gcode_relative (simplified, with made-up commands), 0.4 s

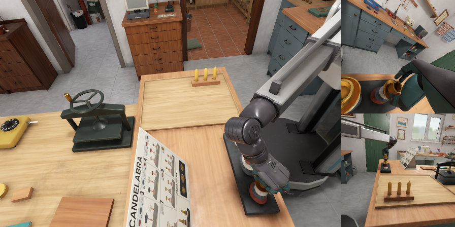R 442 633 938, 0 0 -100, -88 47 0, 39, tips 15 20 122, 24 74 123, 6 74 123, -8 32 78, -18 32 70. Base. Camera 649 913 1532, 17 -67 -72, -98 -15 -9

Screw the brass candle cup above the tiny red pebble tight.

G91 G1 X1.0 Y0.7 Z0.7 A-0.1 B0.0 C-0.5 S16.6
M100 (thumb) 0.0 10.5 0.0
M100 (index) -0.3 -13.1 0.0
M100 (middle) 0.0 -13.4 -0.5
